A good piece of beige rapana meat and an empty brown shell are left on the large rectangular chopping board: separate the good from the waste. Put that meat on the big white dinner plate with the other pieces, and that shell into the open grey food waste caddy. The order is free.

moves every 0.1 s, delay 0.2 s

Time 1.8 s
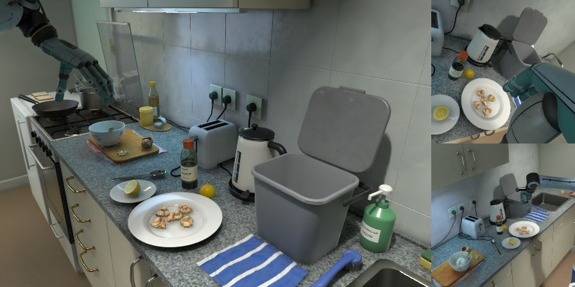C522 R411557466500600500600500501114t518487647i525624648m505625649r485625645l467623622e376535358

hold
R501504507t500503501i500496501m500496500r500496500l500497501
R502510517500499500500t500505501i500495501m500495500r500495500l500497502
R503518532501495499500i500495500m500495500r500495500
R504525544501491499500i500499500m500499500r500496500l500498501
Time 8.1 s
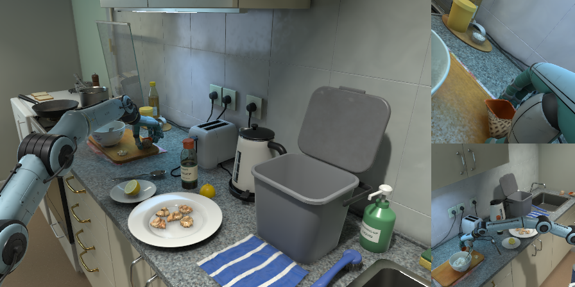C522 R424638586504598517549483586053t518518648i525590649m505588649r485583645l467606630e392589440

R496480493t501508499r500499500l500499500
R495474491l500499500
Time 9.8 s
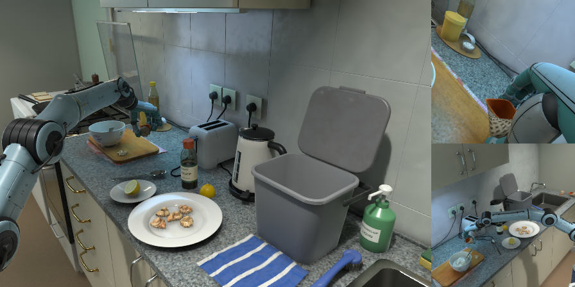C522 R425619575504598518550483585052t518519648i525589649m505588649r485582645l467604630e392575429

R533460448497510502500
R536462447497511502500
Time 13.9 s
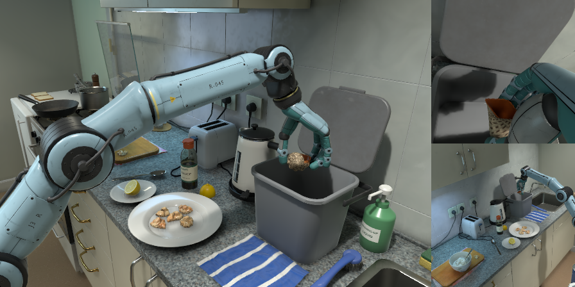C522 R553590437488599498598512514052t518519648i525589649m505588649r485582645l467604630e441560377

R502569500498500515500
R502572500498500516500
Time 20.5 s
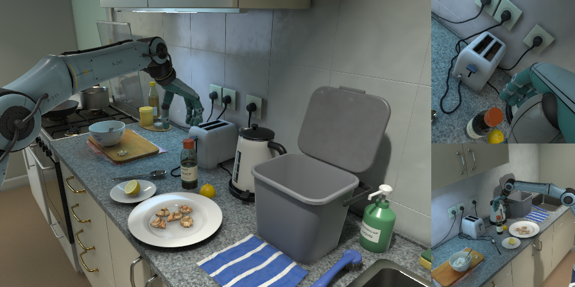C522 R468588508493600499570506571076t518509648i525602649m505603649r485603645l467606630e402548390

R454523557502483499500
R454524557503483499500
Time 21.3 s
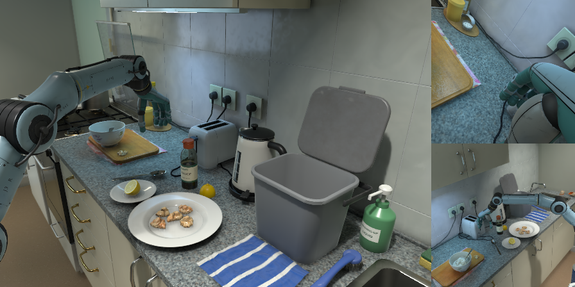C522 R437603543494600501540502592076t518509648i525602649m505603649r485603645l467606630e398560411

R455537546502486499500
R456538540502488500500
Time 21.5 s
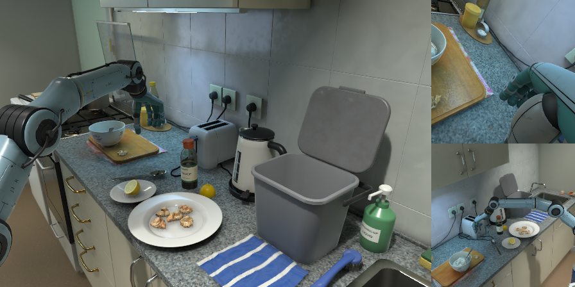C522 R430608552495600501532501595076t518509648i525602649m505603649r485603645l467606630e397565417

R460538532502492500500
R465537523e488510514
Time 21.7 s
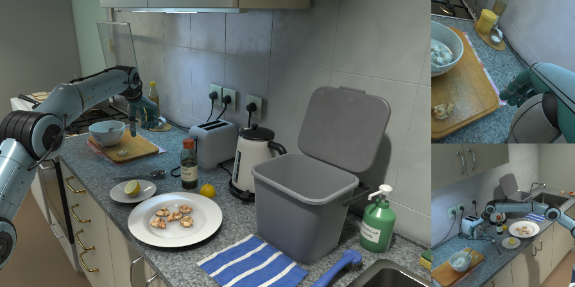C522 R422614559495600501523500597076t518509648i525602649m505603649r485603645l467606630e396570423

R472533513
R480526506501499500500
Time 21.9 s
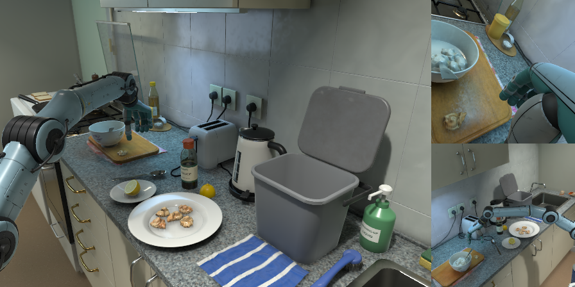C522 R416620565495600501518499598076t518509648i525602649m505603649r485603645l467606630e394574428

R489516502
hold
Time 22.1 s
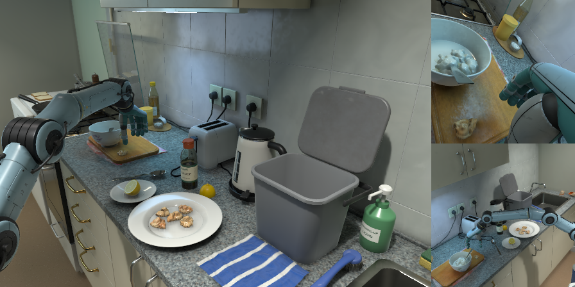C522 R411626568495600502517499599076t518509648i525602649m505603649r485603645l467606630e392575429

hold
hold
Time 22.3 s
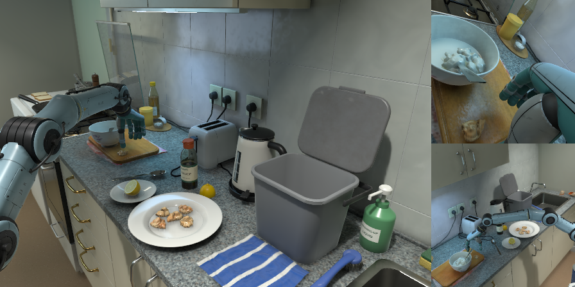C522 R408629569495600502516498599076t518509648i525602649m505603649r485603645l467606630e391575429

hold
R493507497t500504500i500496500m500496500r500497500l500498500
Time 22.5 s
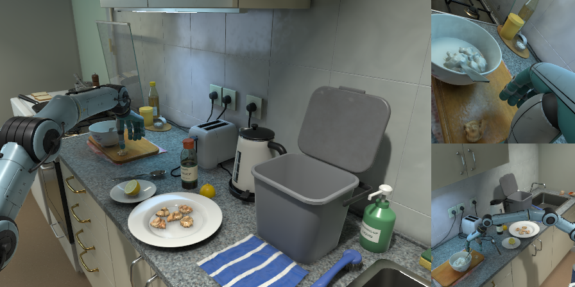C522 R408630569495600503516498599076t518509648i525602649m505603649r485603645l467606630e391575429

R487514495t500506500i500495500m500495500r500495500l500497500
R484521494i500495500m500495500r500495500l500497500
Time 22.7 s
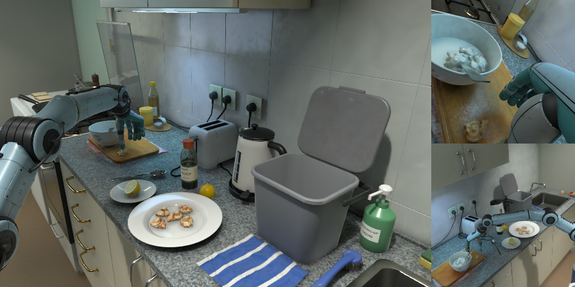C522 R408630569495600503516498599076t518509648i525602649m505603649r485603645l467606630e391575429

R486522495t500505500i500495500m500495500r500495500l500496500
R489522496t500504500i500495500m500495500r500495500
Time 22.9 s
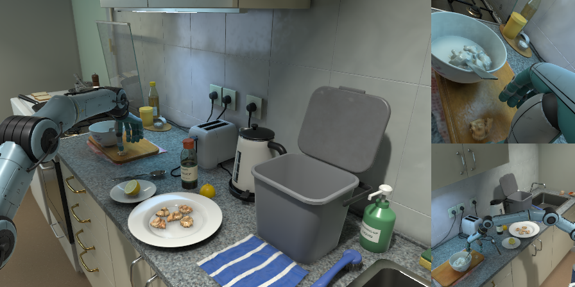C522 R405633568495600503516498599068t518513648i525598649m505599649r485599645l467603630e390574429

R492519497t500504500i500495500m500495500r500495500l500497500
R495511498t500504500i500495500m500494500r500495500l500497499
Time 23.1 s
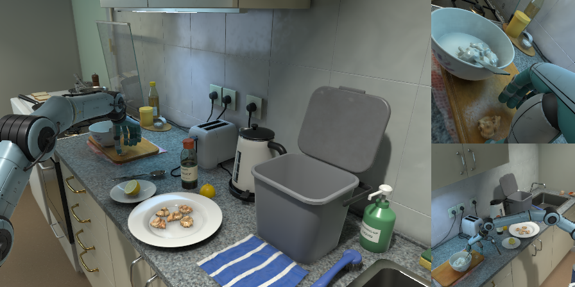C522 R403636567495600503516498599062t518516648i525595649m505596649r485597645l467600630e389573428

Rt500504500i500495500m500495500r500495500l500497499
Rt500504500i500495500m500494500r500495500l500496500
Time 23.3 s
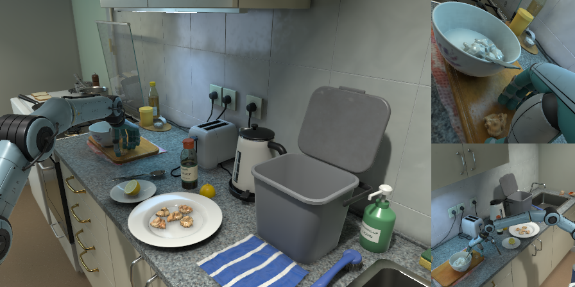C522 R402639567495600503516498599057t518518648i525592649m505592649r485593645l467598630e388572427

Rt500504500i500495500m500494500r500495500l500494500
R500500500t499504500i500495500m500494500r500495500l500494500
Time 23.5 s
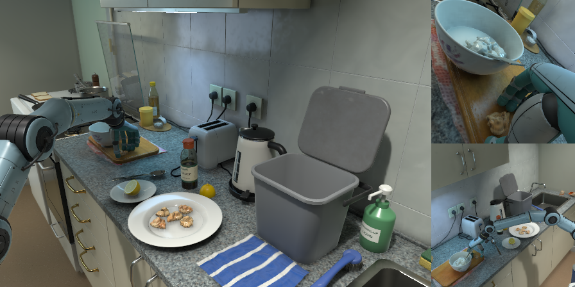C522 R402640566495600503516498599051t518520648i525589649m505589649r485590645l467596630e388572427

Rt499504500i500495500m500494500r500495500l500495500
Rt500504500i500495500m500494500r500495500l500494500
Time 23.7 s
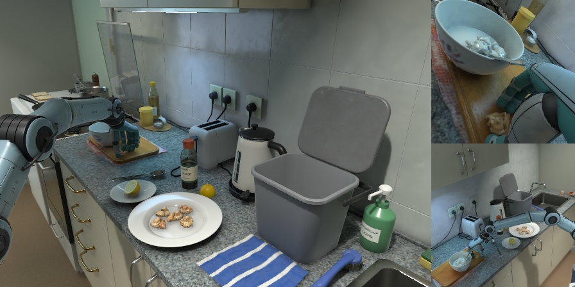C522 R402640566495600503516498599045t518523648i525586649m505585649r485587645l467592630e388572427

Rt500504500i500495500m500494500r500495500l500495500
Rt500505500i500495500m500494500r500495500l500495500
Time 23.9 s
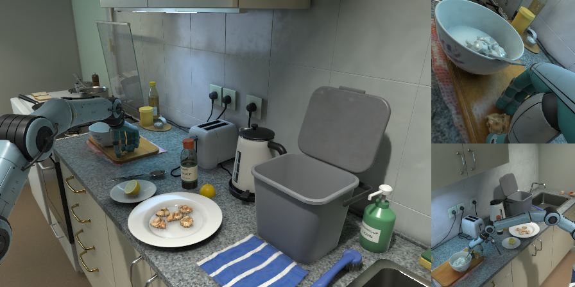C522 R402640566495600503516498599039t518525648i525583649m505581650r485584645l467589630e388572427

Rt500505500i500495500m500494499r500495500l500495500
Rt500505500i500495500m500493499r500495500l500495500
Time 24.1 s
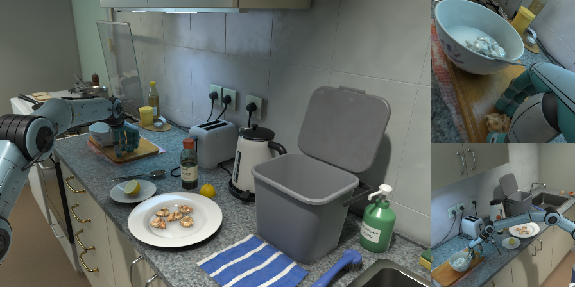C522 R402640566495600503516498599034t518527648i525579649m505578650r485580645l467585630e388572427

Rt500506500i500495500m500494499r500495500l500495500
Rt500506500i500495500m500494500r500495500l500495500
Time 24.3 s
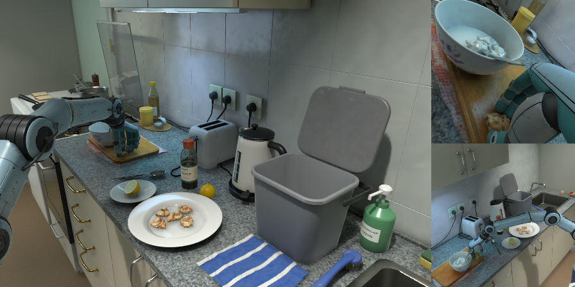C522 R402640566495600503516498599029t518529648i525576649m505575650r485577645l467582630e388572427

Rt500507500i500494500m500494500r500495500l500495500
Rt499508499i500494500m500493499r500495500l500495500
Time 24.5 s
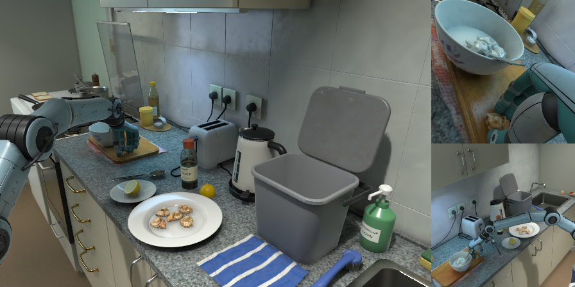C522 R402640566495600503516498599025t518530649i525573649m505573650r485574645l467579630e388572427

Rt499504499i500493500m500492499r500495500l500495500
Ri500493499m500492498r500495500l501495500
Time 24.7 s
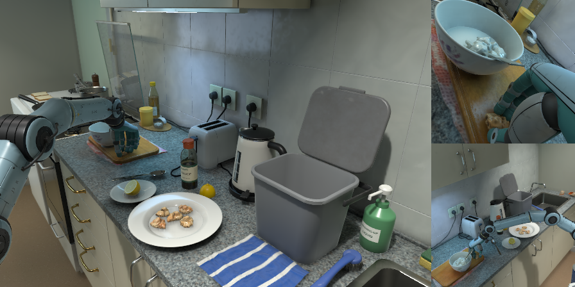C522 R402640566495600503516498599021t519532649i525571650m504571651r485571645l467575630e388572427

Ri500492499m500497498r500495500l501495500
Ri500492499r500495500l500495500
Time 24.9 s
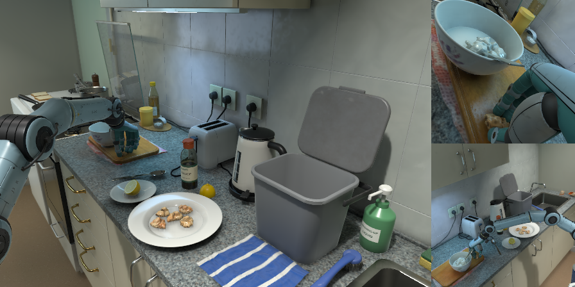C522 R402640566495600503516498599018t518532649i525568650m504568651r485568645l467572630e388572427

Ri500492499m501499499r500494500l500495500
Rt500507499i499496498m501497499r500494500l500494500
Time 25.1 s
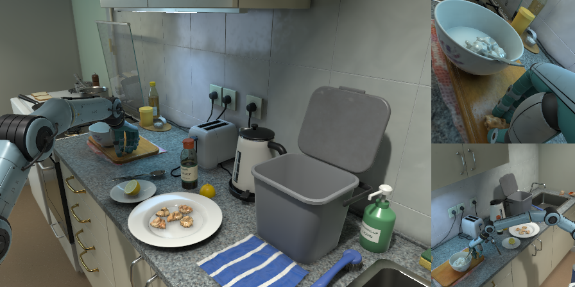C522 R402640567495600503516498599018t518531649i526565650m504568650r485564645l467569630e388572427

Rt500512498i499494498m501496499l500494500
Rt501514497i499495498m500494498l500495500
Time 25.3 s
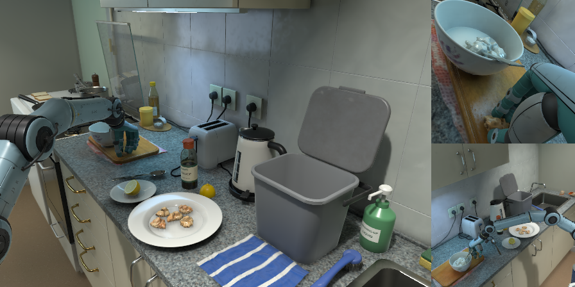C522 R402640567495600503516498599017t518531649i526562650m505568650r485561645l467566630e388572427

Rt501514497
Ri500496498
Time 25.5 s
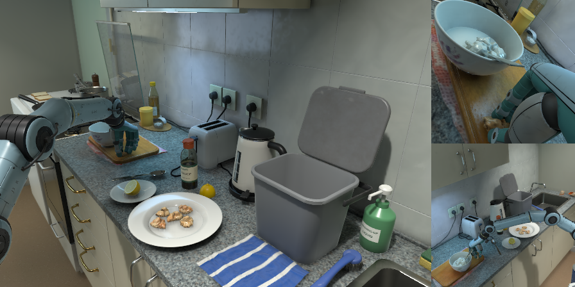C522 R402640567495600503516498599014t518532649i525560649m505568650r485558645l467562630e388572427

Rm500495499
Rt501513498
hold
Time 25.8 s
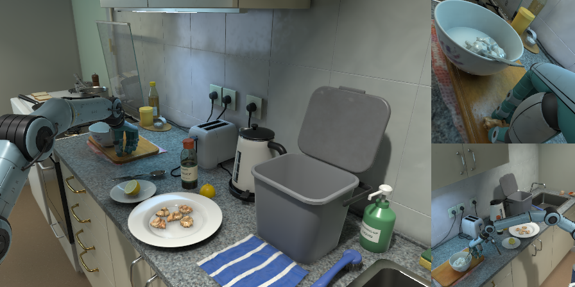C522 R402640567495600503516498599011t518533649i525558649m504566650r485558645l467560630e388572427

Rt501514497i499497499m501495498
Rt501514497i499496499m501494498
Rt501514497
R501500500
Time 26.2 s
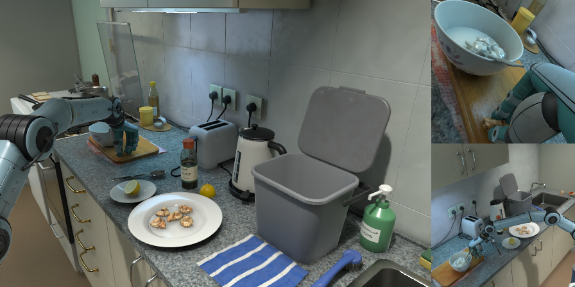C522 R402640567495600503516498599010t518534649i525557649m504565650r485558645l467560630e388572427

R503496500
R506491501
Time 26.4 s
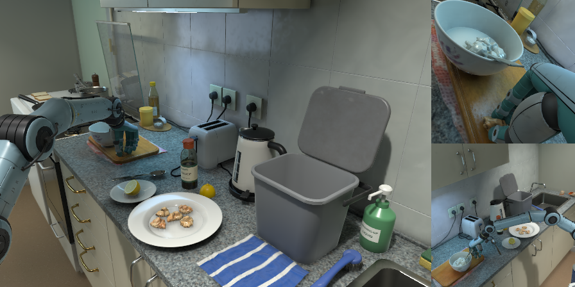C522 R402640566495600503516498599009t518535649i525560649m505564650r485558645l467560630e388572427

R511483503
R514476504
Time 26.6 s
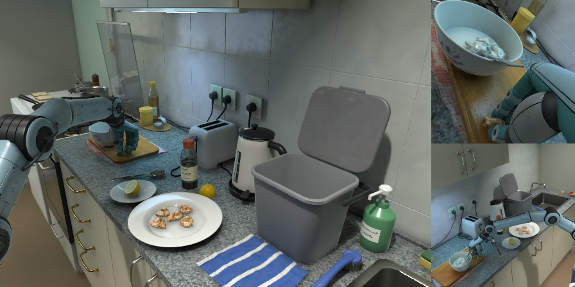C522 R402640567495600503516498599009t518535649i525560650m505564650r485558645l467560630e388572427

R517470504
R517469504
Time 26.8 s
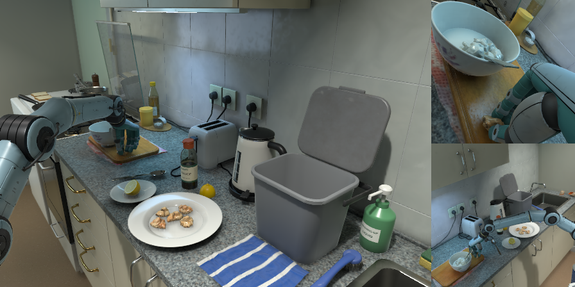C522 R403638567495600503516498599008t518536649i525560650m505563650r485558645l467560630e389573427

R513478503
Rt501511497
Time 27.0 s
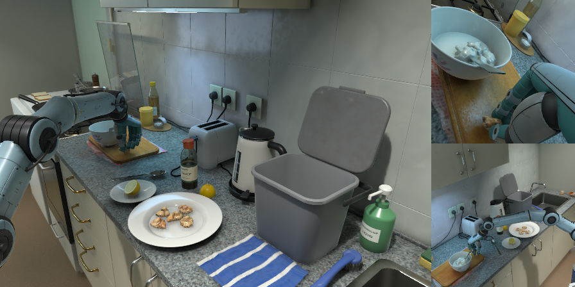C522 R406633568495600503516498599007t518537649i525560650m505562649r485558645l467560630e390573428

hold
hold
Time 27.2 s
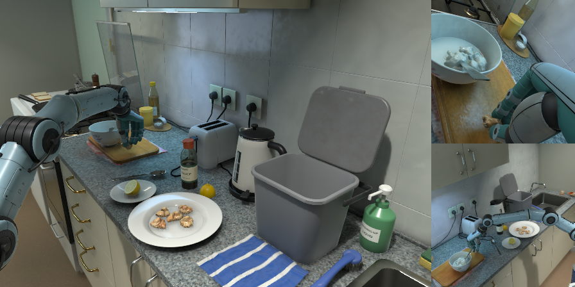C522 R408629568495600503516498599006t518537649i525560650m505562649r485558645l467560630e391574429

R500499500
hold
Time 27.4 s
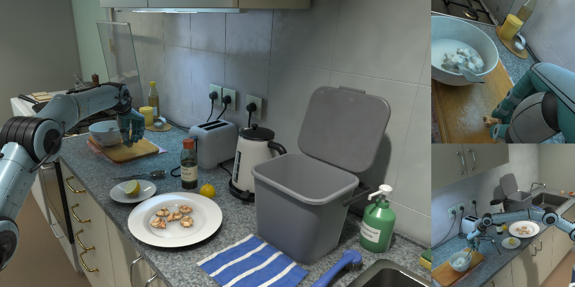C522 R409628568495600503516498599005t518538649i525561650m505562649r485558645l467560630e391574429

R500498499
R503490492
R508478483
R513465471500501500500
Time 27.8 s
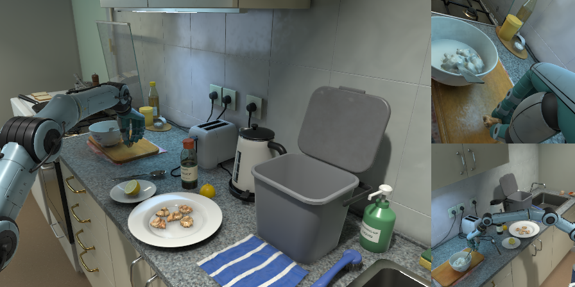C522 R409628568495600503516498599005t517538648i525561650m505561649r485558645l467560630e391574429

R518457462500502500500
R521455454499503500500
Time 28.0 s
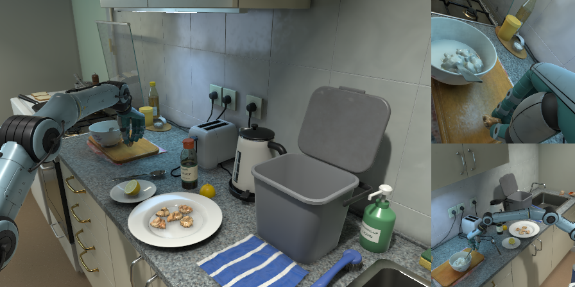C522 R410625567495600503516498599004t517539648i525561650m505561649r485558645l467560630e392573427

R524455449499504499500
R525458445499504499500
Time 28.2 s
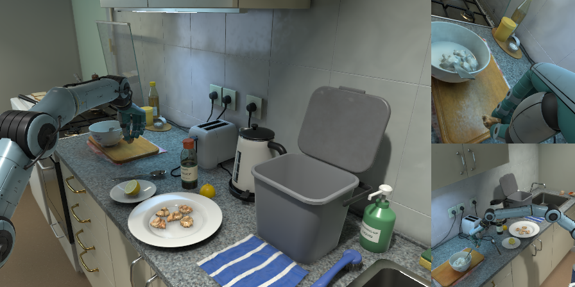C522 R412619561495600503517498599004t517539648i525561650m505561649r485558645l467560630e392568422

R527463441499504499500
R528469438499504499500
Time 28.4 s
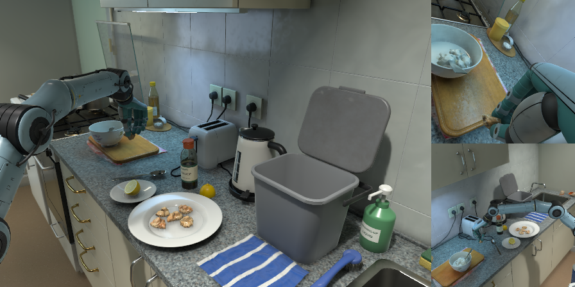C522 R416612553495600503519498598004t517539648i525561650m505561649r485558645l467560630e393562415

R529474436
R530481435499504499500
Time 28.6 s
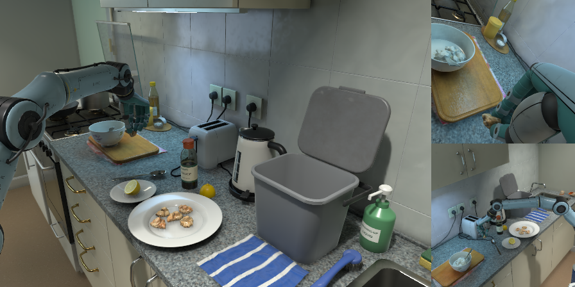C522 R421605544496600503521498598004t517539648i525561650m505561649r485558645l467560630e393556407

R531487434
R530494433499504499500
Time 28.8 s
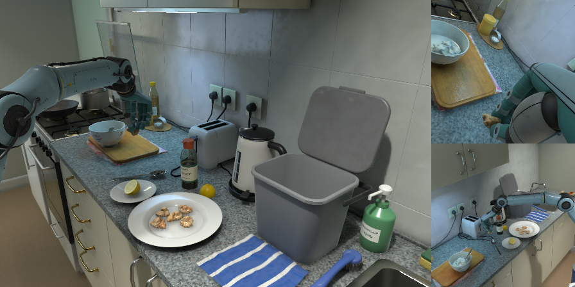C522 R425601534496600503523498597004t517539648i525561650m505561649r485558645l467560630e393550398

R531499432499504499500
R530505432498504500500
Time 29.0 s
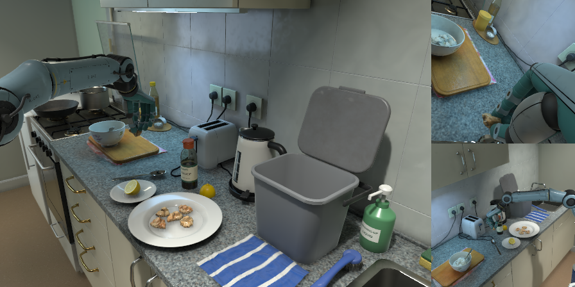C522 R430599524497600503525498597004t517539648i525561650m505561649r485558645l467560630e393546389

R531509433498504499500
R530513433498504499500
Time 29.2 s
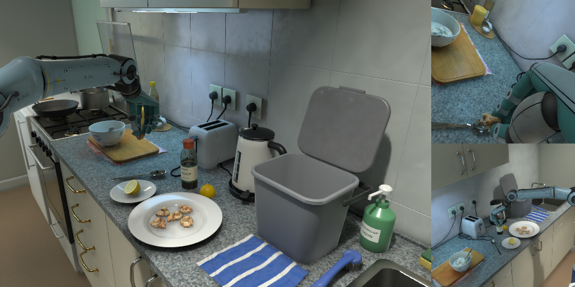C522 R436598513497600503527498596004t517539648i525561650m505561649r485558645l467560630e392543380

R530518434499504499500
R529520435499504499500
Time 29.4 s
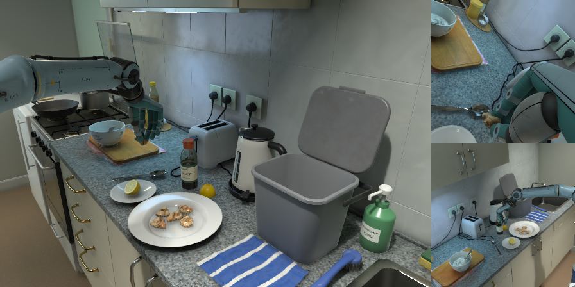C522 R439599505497600502529499596004t517539648i525561650m505561649r485558645l467560630e391540373

R529523436499504499500
R529525436499504499500
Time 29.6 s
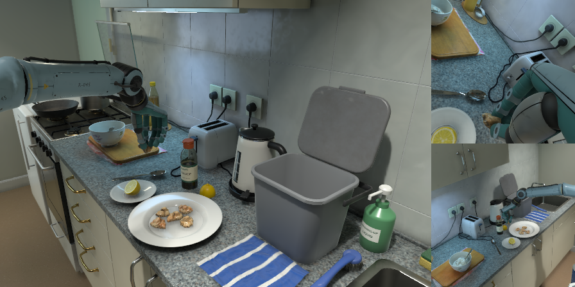C522 R446602492498600502531499595004t517539648i525561650m505561649r485558645l467560630e389538365

R529527437499504499500
R528530438499504499500
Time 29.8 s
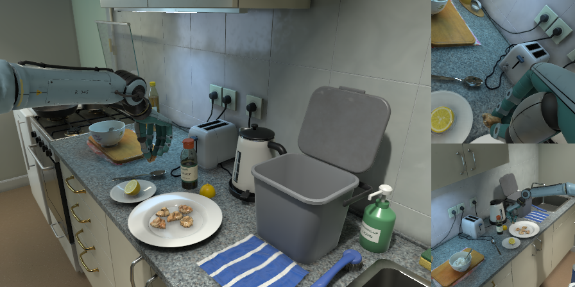C522 R451606481498600502533499594004t517539648i525561650m505561649r485558645l467560630e387537359

R527533439498504499500
R526537442498504499500
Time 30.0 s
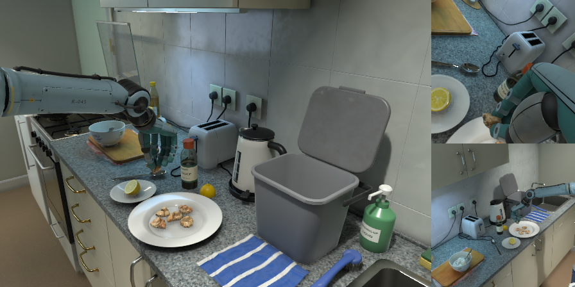C522 R456610471499600502535499594004t517539648i525561650m505561649r485558645l467560630e386537354

R524540446
R521543453499503499500
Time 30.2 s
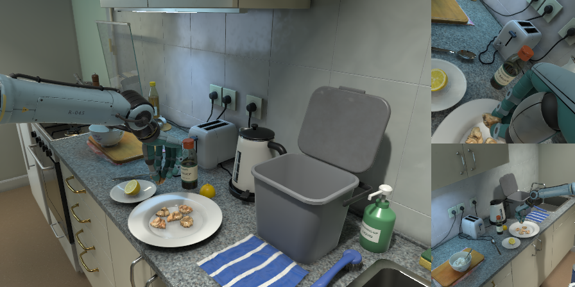C522 R460615462499600501537499593004t517539648i525561650m505561649r485558645l467560630e384536350

R517543461
R513542471
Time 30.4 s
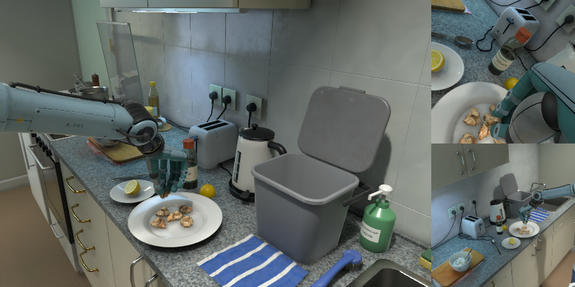C522 R463619455499600501539499592003t517539648i525561650m505561649r485558645l467560630e383537348

R509537480
R505531488
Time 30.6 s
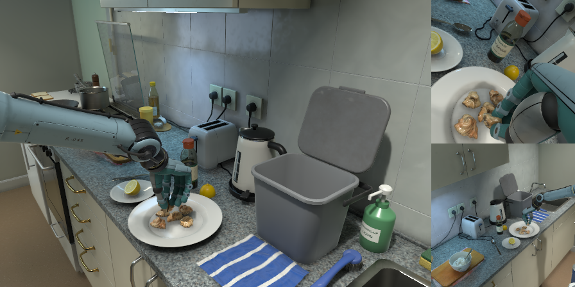C522 R467628446499600501540499591003t517539648i525561650m505561649r485558645l467560630e383537347

R502525493
R501516497
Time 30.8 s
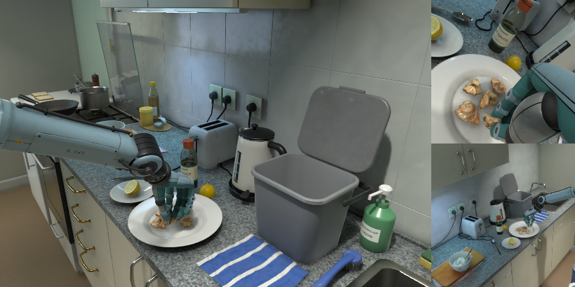C522 R469634442500600501541499591003t517539648i525561650m505561649r485558645l467560630e384538347

hold
hold
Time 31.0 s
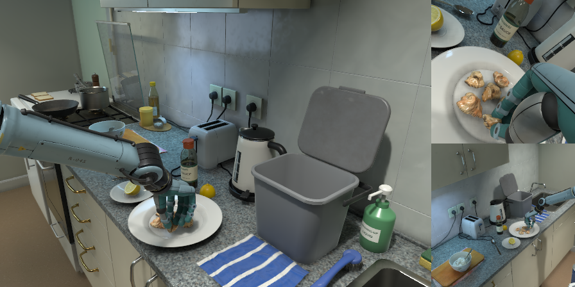C522 R470639441500600500541500591003t517539648i525561650m505561649r485558645l467560630e384538347

hold
hold
